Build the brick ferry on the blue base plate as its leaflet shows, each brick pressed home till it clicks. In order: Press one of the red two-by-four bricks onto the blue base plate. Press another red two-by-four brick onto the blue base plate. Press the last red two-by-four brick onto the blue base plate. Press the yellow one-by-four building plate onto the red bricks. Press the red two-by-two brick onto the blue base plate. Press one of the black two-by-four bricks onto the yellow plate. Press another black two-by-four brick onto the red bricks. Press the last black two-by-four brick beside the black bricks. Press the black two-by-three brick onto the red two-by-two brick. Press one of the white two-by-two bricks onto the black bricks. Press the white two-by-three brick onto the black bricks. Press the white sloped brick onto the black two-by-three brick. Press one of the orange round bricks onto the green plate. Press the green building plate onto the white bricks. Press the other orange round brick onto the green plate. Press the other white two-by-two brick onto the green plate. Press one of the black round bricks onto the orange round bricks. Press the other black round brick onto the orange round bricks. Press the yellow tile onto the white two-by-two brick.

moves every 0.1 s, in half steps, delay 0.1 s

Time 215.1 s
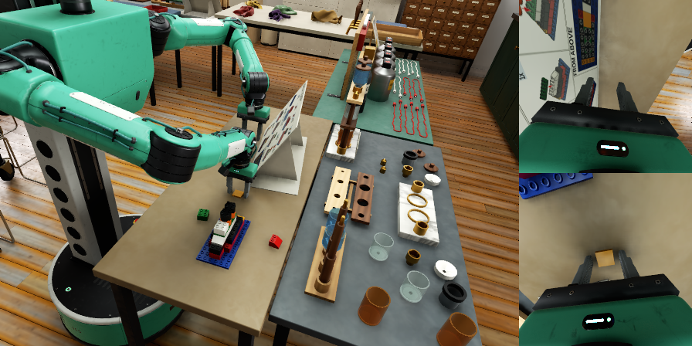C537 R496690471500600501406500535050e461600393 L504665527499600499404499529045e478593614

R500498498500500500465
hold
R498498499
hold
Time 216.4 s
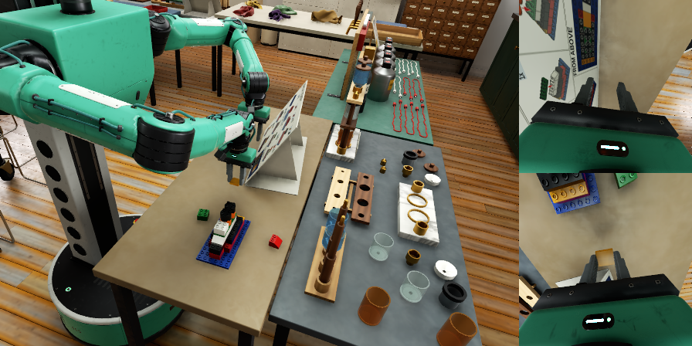C537 R493671464501600500406501534031e460587382 L504665527499600499404499529045e478593614

R455468404500498502500
R454474402e445474413
R458474399498498500500e440470418
R464474398e434472420
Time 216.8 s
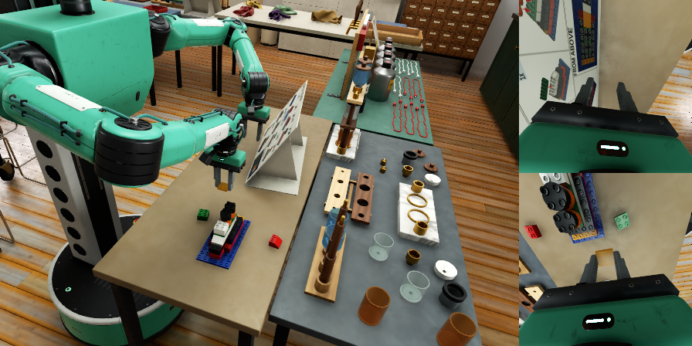C537 R485663445500600500406500533031e450581364 L504665526499600499404499529045e478593614

R480476398500498502500
R499478397500498502500
R521482404
R533490417498498500500
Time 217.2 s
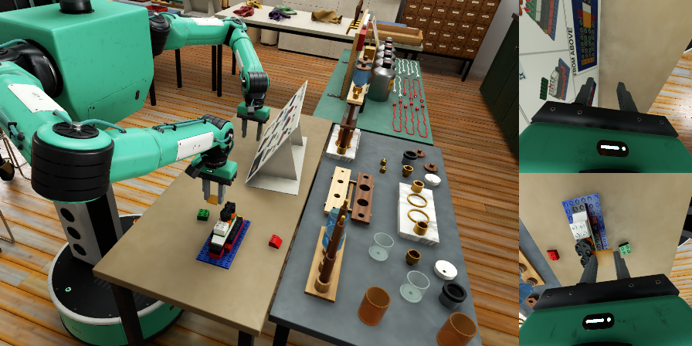C537 R481658424500600500405500531031e436576348 L504665527499600499404499529045e478593614

R529508443
R515524469
R505520486
hold
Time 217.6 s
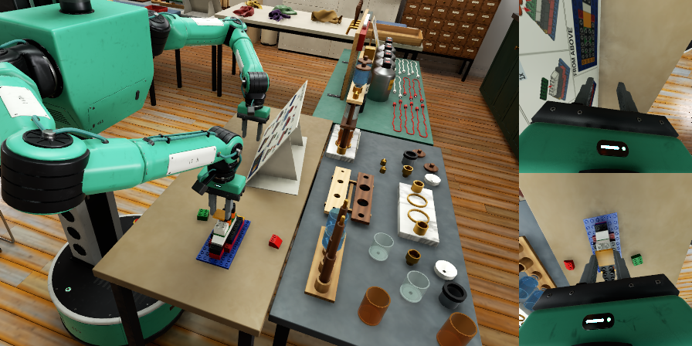C537 R486660411499600500405499530031e431577343 L504665527499600499404499529045e478593614

hold
hold
R498500500
hold
hold
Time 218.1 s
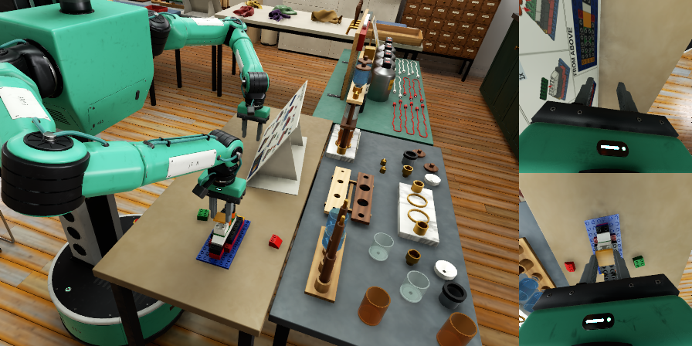C537 R487660411500600500405500531031e430577343 L504665527499600499404499529045e478593614

hold
R498512500e502502501
R499524502501498498500e508510506
R499526504
R499520504
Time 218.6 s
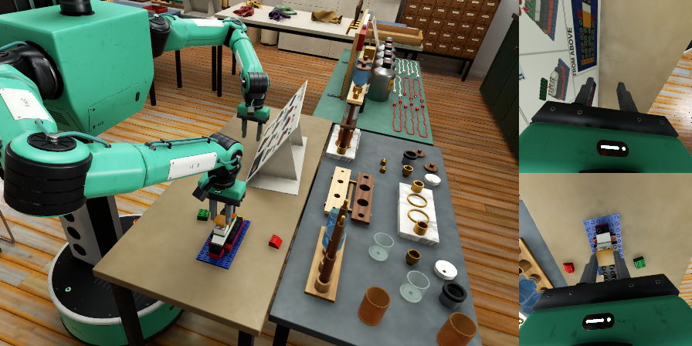C537 R487663411500600500405500530031e431578343 L504665527499600499404499529045e478593614

R497516503
R499506502
R498502500
R498502500
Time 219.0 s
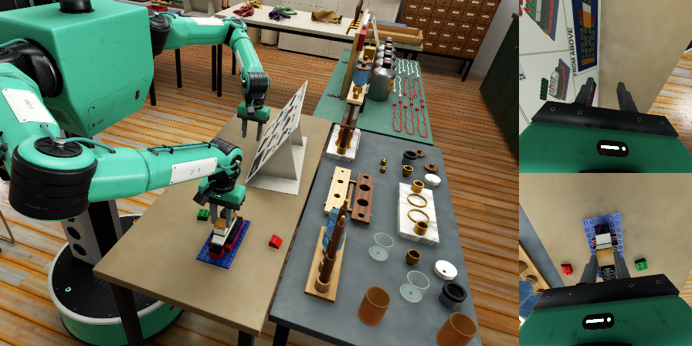C537 R487667412501600500405500530031e432580344 L504665527499600499404499529045e478592614

R498502499
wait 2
R496502499
hold
R498504500
R498510499
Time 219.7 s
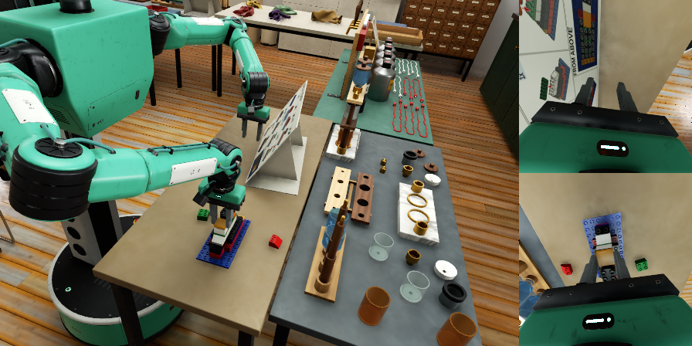C537 R487667412501600500405501530031e432580344 L504665527499600499404499529045e478592614

R498516499
R498520499
R498520499
R498520499
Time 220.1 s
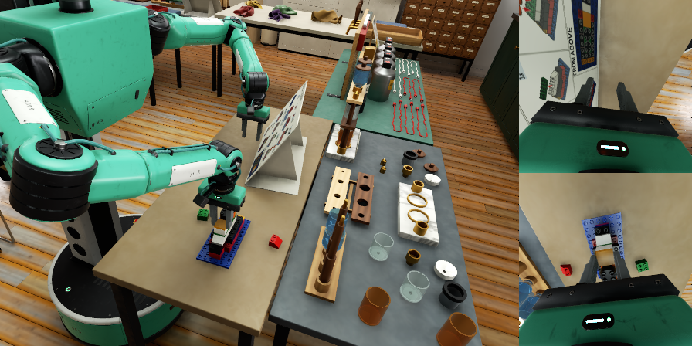C537 R487668412501600500405501530031e432581344 L504665527499600499404499529045e478592614

R498518499
R498510499
R498504499
R498502499
hold
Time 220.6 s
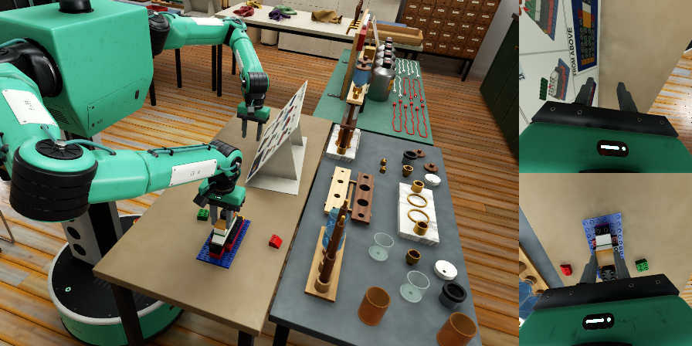C537 R487668412501600500405501530031e432581344 L504666527499600499404499529045e478593614

hold
R498502499500500500514
hold
hold
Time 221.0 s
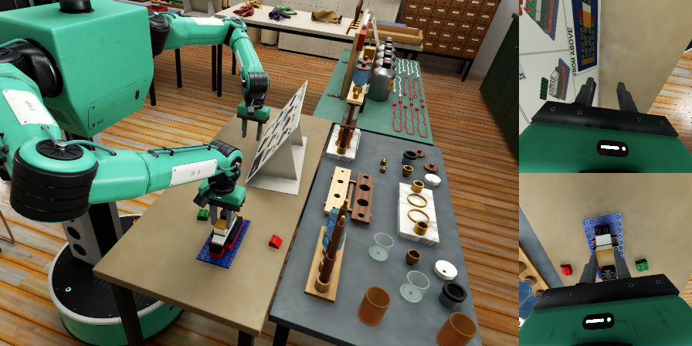C537 R487668412501600500405501530043e432581344 L504665527499600499404499529045e478592614

hold
R491484498
R483458496
R469432493500500500535e477458483
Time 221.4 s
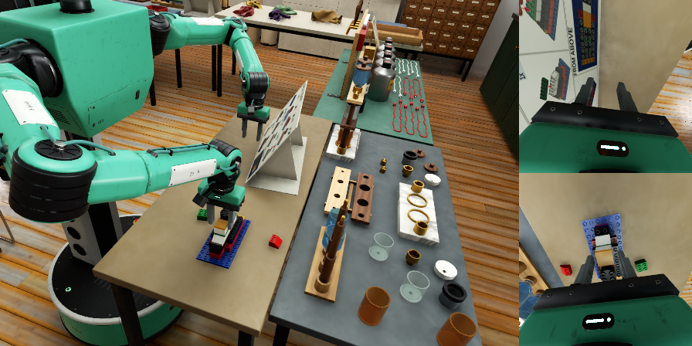C537 R486666411501600500405501530045e431581344 L504665527499600499404499529045e478592614

R452418490
R443416486
R443420486
R449432488
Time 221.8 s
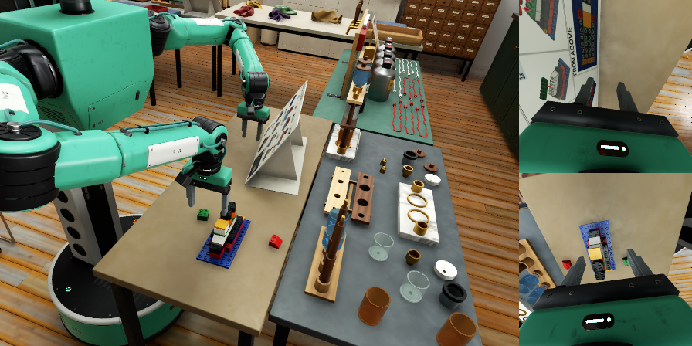C537 R477650409501600500405501530080e424572339 L504665527499600499404499529045e478593614

R460450490
R474468494
R487484497
hold
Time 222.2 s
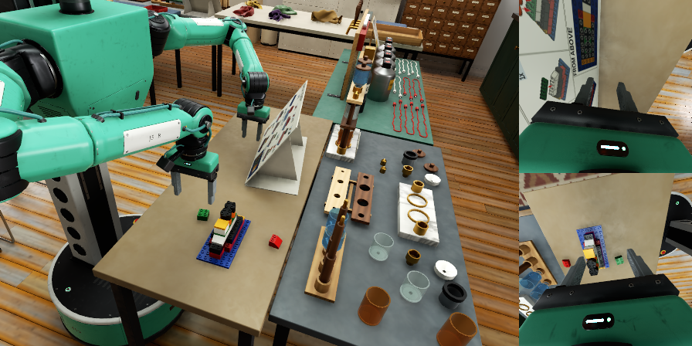C537 R470641408501600500404501530080e417567335 L504665527499600499404499529045e478593614

hold
hold
hold
hold
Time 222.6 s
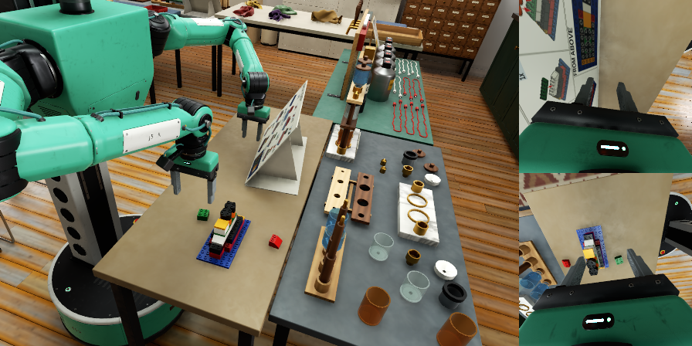C537 R470641408500600500405500530080e416567334 L504665527499600499404499529045e478593614

hold
hold
hold
hold
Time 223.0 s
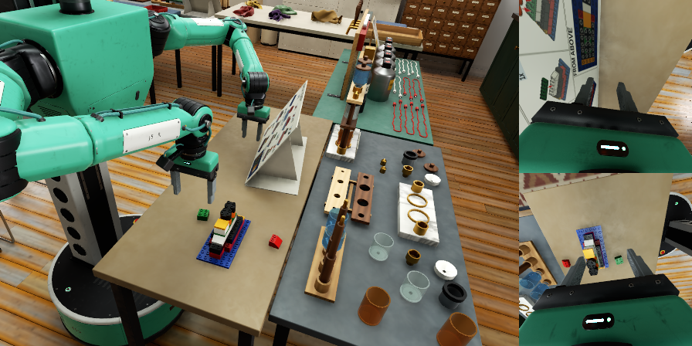C537 R470641408500600500405500530080e416567334 L504665527499600499404499529045e478593614

done
